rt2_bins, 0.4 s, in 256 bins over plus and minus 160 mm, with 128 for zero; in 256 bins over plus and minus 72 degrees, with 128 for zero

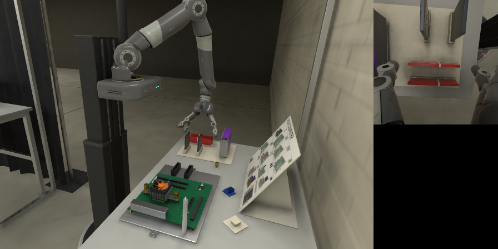R 374 220 89, -1 -34 -94, -100 -2 2, 152, tips 0 -89 176, 30 124 158, 0 87 178, -30 125 157. Base. Camera 674 -950 566, -29 89 -34, 95 32 3

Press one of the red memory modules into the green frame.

0 129 128 100 128 128 127 42 128 138 130 128 125 129 128 113 132 128 125 131 128 128 128
